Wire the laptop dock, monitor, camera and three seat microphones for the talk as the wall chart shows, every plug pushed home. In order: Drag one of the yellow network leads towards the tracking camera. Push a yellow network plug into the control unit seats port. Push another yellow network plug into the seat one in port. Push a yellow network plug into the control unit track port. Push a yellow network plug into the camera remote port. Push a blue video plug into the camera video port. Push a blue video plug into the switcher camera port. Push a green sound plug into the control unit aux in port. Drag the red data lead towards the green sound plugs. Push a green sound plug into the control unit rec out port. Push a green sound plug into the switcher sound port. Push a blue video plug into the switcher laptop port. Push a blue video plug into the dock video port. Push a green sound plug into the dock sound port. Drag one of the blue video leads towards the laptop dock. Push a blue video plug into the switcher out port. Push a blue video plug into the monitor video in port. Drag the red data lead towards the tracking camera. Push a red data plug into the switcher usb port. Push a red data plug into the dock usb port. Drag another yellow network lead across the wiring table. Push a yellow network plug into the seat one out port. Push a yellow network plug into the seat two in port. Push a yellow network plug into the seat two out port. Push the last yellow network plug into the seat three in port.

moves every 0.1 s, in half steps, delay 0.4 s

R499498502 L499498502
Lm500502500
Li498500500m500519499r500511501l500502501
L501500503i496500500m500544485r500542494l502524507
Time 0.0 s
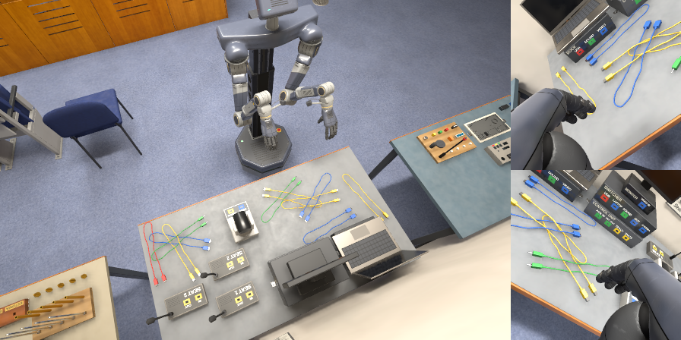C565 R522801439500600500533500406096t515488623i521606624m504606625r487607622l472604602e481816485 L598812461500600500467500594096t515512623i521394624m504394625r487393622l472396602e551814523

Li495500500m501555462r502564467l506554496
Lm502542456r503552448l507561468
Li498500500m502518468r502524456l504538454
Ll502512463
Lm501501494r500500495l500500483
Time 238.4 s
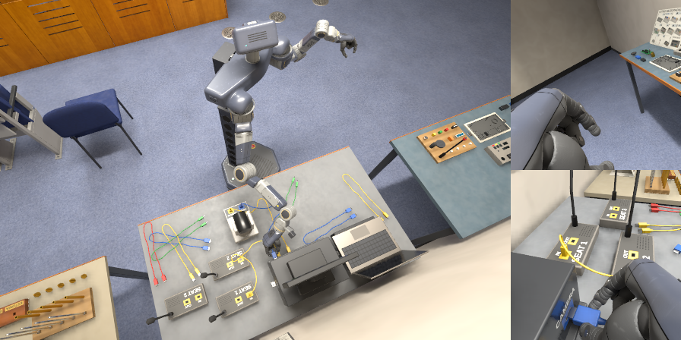C565 R523838294519581445406500466006t516532624i516562625m506545563r490543555l478542551e486802389 L635762558543588481413534464019t515477624i515429626m506456574r490460566l479461560e566792594

R502500494
hold
hold
hold
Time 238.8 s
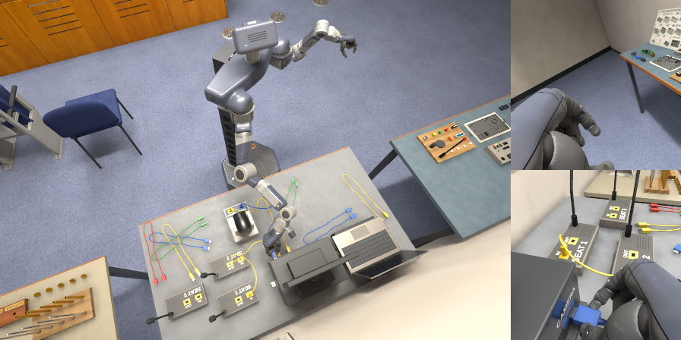C565 R523838294519581445406500467006t516532624i516562625m506545563r490543555l478542551e487802389 L635762559543588481413534464019t515477624i515429626m506456574r490460566l479461560e566792594

R499498497
R497498503
R492500512
R489500519
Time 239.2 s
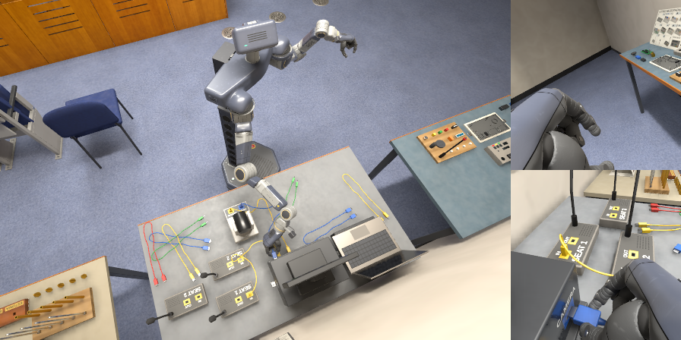C565 R523838294519581445406500467006t516532624i516562625m506545563r490543555l478542551e487802389 L635763559543588481413534464019t515477624i515429626m506456574r490460566l479461560e566792594

R492498516
hold
hold
hold
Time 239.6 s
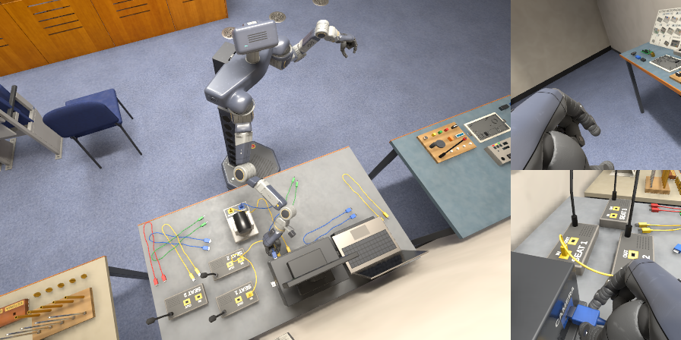C565 R523838295520581445406500466007t517532624i516562625m506545563r490543555l478542551e486803390 L635762558543588481413534464019t515477624i515429626m506456574r490460566l479461560e566792594

R499500496499496502500
R500500494499494504500
R500500494501492504500
R500500494501494503500
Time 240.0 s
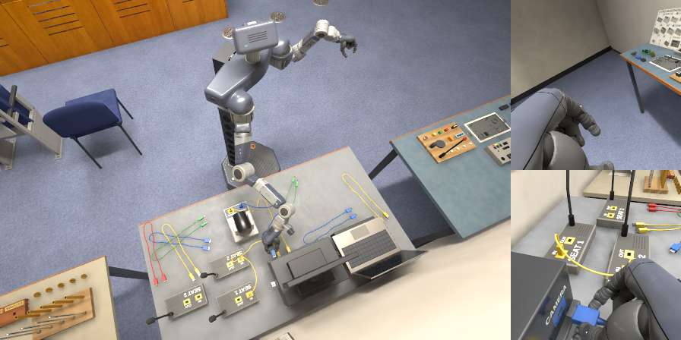C565 R522838297520581445406500466007t517532624i516562625m506545563r490543555l478542551e484805391 L635762558543588481413534464019t515477624i515429626m506456574r490460566l479461560e566792594

R500500494499496502500
R502498494
R502498494t502521492i503478491
R502498494
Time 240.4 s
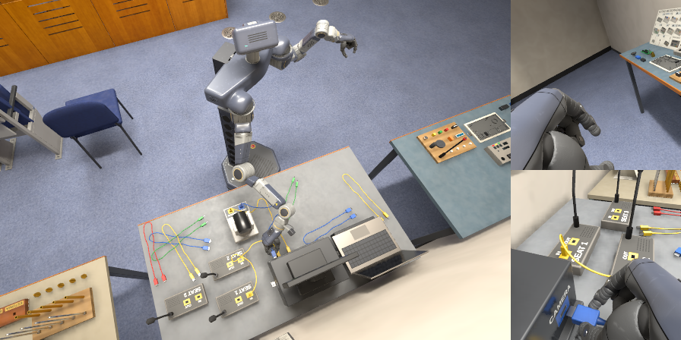C565 R523839295520581445407498462007t517532624i516562625m506545563r490543555l478542551e484804390 L635762558543588481413534464019t515477624i515429626m506456574r490460566l479461560e566792594

hold
hold
hold
hold
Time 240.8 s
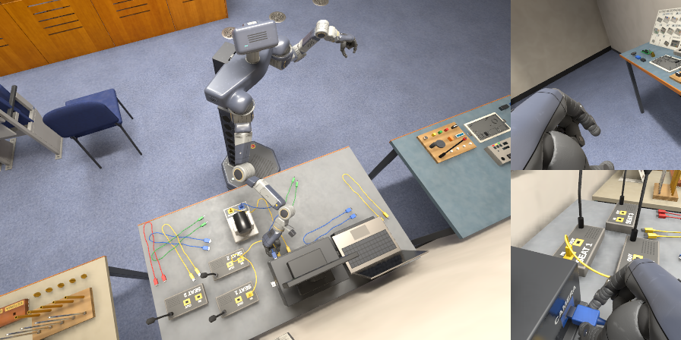C565 R523839294520581446408497461007t517532624i516562625m506545563r490543555l478542551e485804390 L635762558543588481413534464019t515477624i515429626m506456574r490460566l479461560e566792594

R504498495
R507496492t504531487i505470485
R510496489t504534485i506467483
R513500488t505534484i507466482
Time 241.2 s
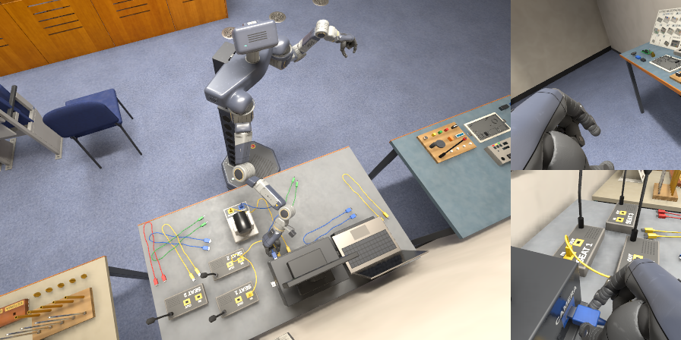C565 R523839294520582446408497461007t517532624i516562625m506545563r490543555l478542551e485803390 L635762558543588481413534464019t515477624i515429626m506456574r490460566l479461560e566792594

R513500486i507467483
R516500484i507466483
R516500484499498497500
R519502483t506533485
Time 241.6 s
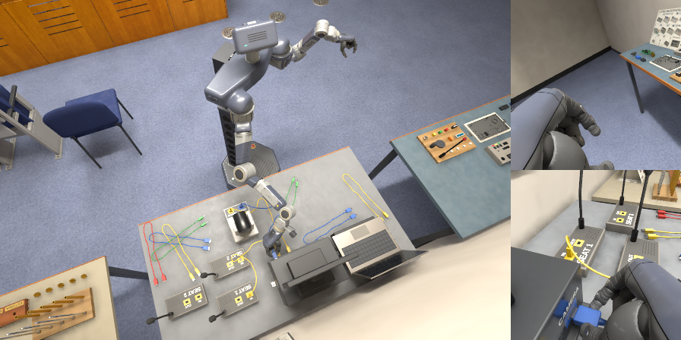C565 R524838293520582446408496461006t515532624i515562625m506545563r490543555l478542551e486802389 L635762559543588481413534464019t515477624i515429626m506456574r490460566l479461560e566792594

R519502481
R519502481
hold
R518502485
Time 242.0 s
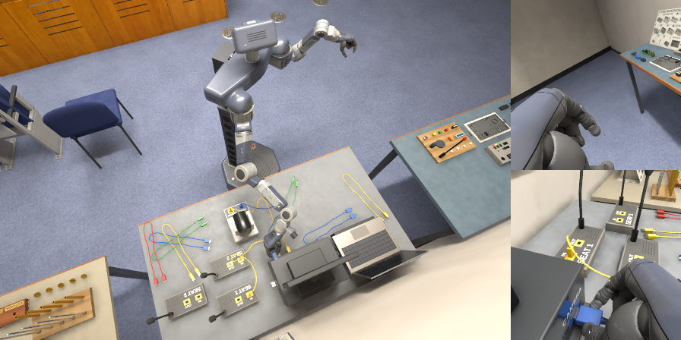C565 R524838292519582446407497462005t513534623i515563625m506545563r490543555l478542551e488801388 L635762559543588480413534464019t515477624i515429626m506456574r490460566l479461560e566792594

hold
hold
R520502484
R525502483
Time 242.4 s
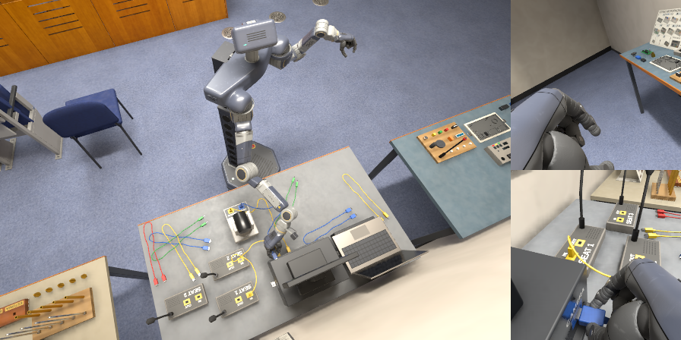C565 R525838292519582446407497463004t509536623i515564626m506545563r490543555l478542551e489800387 L634762559543588480413534464019t515477624i515429626m506456574r490460566l479461560e566792594

hold
R525500483
hold
hold
R522502486
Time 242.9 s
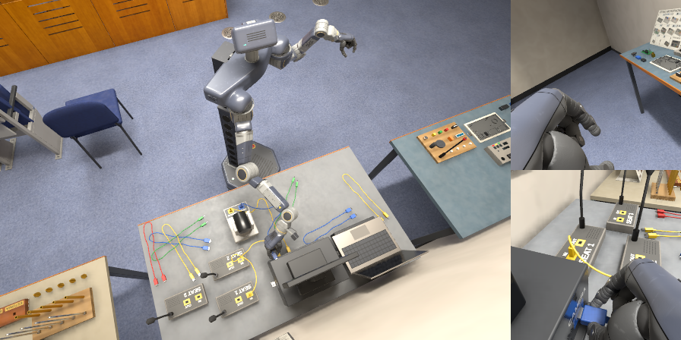C565 R525838291519582446407497463003t508537622i515566626m506545563r490543555l478542551e490800387 L634762559543588480413534464019t515477624i515429626m506456574r490460566l479461560e566792594

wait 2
R524502485
R527502484
R529500485
R531500485
R531504485
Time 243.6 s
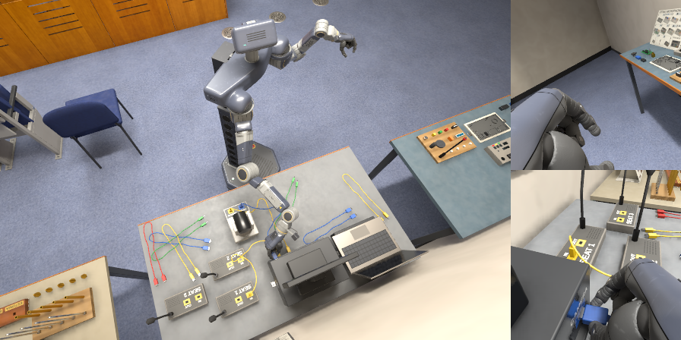C565 R526838291518582446407497463003t507538622i515567626m506545563r490543555l478542551e491799387 L634762559543588480413534464019t515477624i515429626m506456574r490460566l479461560e566792594

R531506485t511525488i508459481
R526506486
R522502484
R522500486
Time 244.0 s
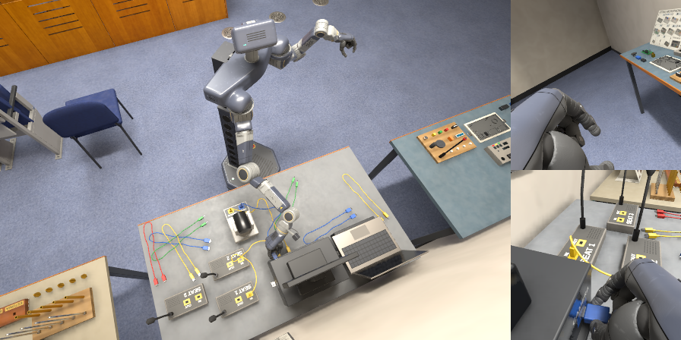C565 R526838291518582446407496463001t507541621i514569626m506545563r490543555l478542551e492799386 L634762559543588480413534464019t515477624i515429626m506456574r490460566l479461560e566792594

R522498486
R523500489
R524500491
hold
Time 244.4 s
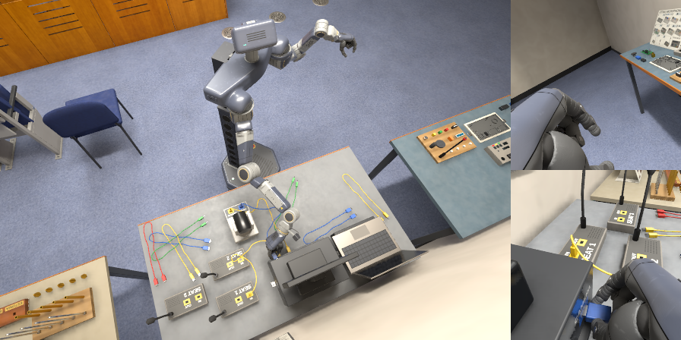C565 R527838290518582446407496464001t506542620i514570626m506545563r490543555l478542551e492798386 L634762559543588480413534464019t515477624i515429626m506456574r490460566l479461560e566792594

hold
R515500495e492498497
R507500498
R502500501
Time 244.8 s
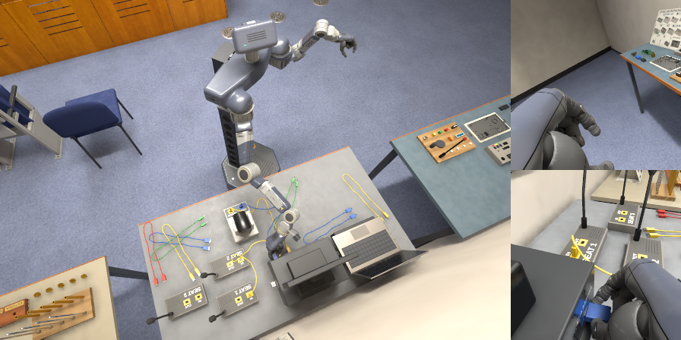C565 R527838290518582446407496463001t507542620i514570626m506545563r490543555l478542551e492798386 L634762559543588481413534464019t515477624i515429626m506456574r490460566l479461560e566792594

R499500504
hold
hold
hold
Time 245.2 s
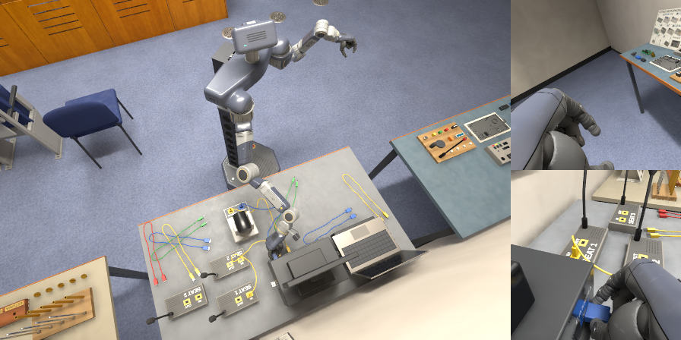C565 R527838290519582446407497463001t508541621i514570626m506545563r490543555l478542551e490799386 L634762559543588481413534464019t515477624i515429626m506456574r490460566l479461560e566792594

R503500499
Rt508526487
R501500496
hold
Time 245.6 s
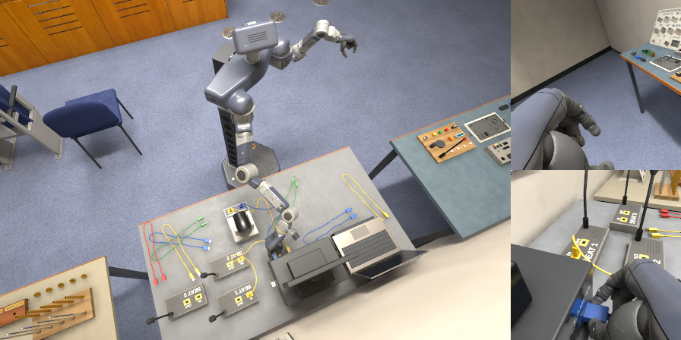C565 R527838291520581446408497461002t509540621i515569626m506545563r490543555l478542551e489800387 L635762558543588481413534464019t515477624i515429626m506456574r490460566l479461560e566792594

R501500496
hold
Rt508528486i507461482
hold
Rt506522491i505469489
Rt502508498i501489498
Rt500499500i500501500
Rt501498500i501502500
Rt501497500i501503500
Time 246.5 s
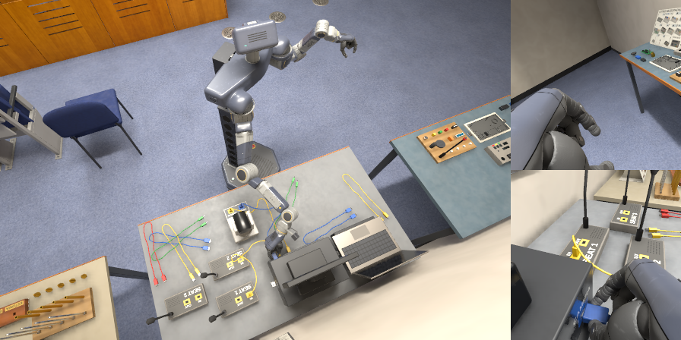C565 R526838290520582446408497461002t509539621i515568626m506545563r490543555l478542551e489800387 L635762558543588481413534464019t515477624i515429626m506456574r490460566l479461560e566792594

R501500498t501496500i501503500
hold
hold
Ri500502499
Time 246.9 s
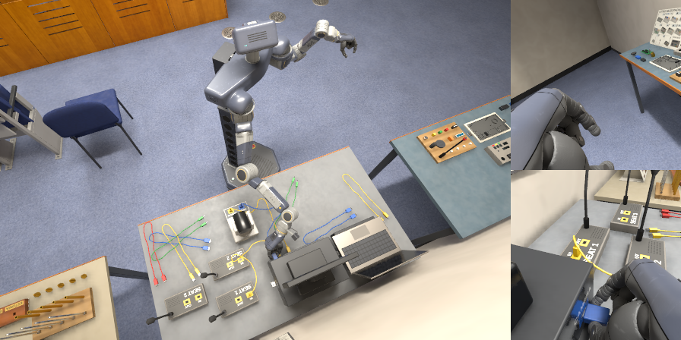C565 R527838290520581446408497461006t508537622i514570626m506545562r490543555l478542551e489800387 L635762558543588481413534464019t515477624i515429626m506456574r490460566l479461560e566792594

hold
Rt501498501i500500499m500500501r500500501l500499501
Rt503495502i500496500m500499505r500499504l500498503
Rt505494502i500495500m500498507r500497505l501497504
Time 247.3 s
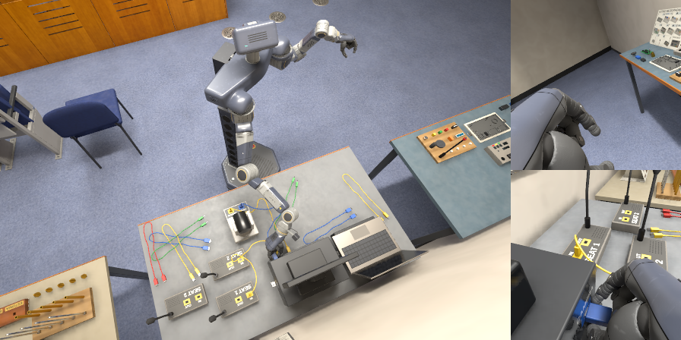C565 R527838290520581446408497461010t509534622i515573626m506545563r490543555l478542551e489799387 L635762558543588481413534464019t515477624i515429626m506456574r490460566l479461560e566792594

Rt505495501m500498508r500498506l501499504
Ri500497500m500500506r500500504
R497498503m500500502r500500504l500500502
Ri500497500m500501502r500500502l500500502
